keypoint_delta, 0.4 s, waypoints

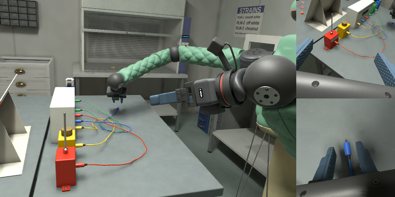R -155 449 1419, 0 75 67, 100 -1 1, 36. L 67 150 524, -69 37 62, 69 7 72, 110. Camera 512, 2 28 96, 100 -7 0

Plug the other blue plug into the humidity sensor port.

R498545514507501499498502497 L500500500499500501500500500
